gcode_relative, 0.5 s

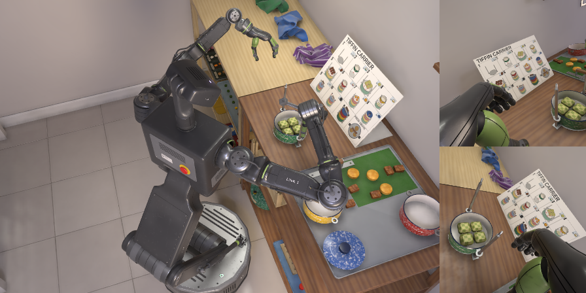R 377 -304 1050, -1 1 -100, 99 11 -1, 90, tips 15 -8 124, 21 95 126, 4 98 125, -12 97 122, -28 98 106. L 606 39 1068, -23 -39 -89, -60 78 -19, 60, tips 15 -9 125, 21 -85 125, 4 -84 125, -12 -85 122, -27 -87 109. Base. Camera -630 -669 2286, 47 38 -80, 59 -81 -4

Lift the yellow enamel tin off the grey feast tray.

T1 G91 G1 X-74.7 Y-83.5 Z-15.3 A0.3 B0.1 C-1.9 S83.7
T1 M100 (thumb) 0.0 2.9 0.2
T1 M100 (index) 0.2 0.5 -0.6
T1 M100 (middle) 0.0 -1.6 -0.2
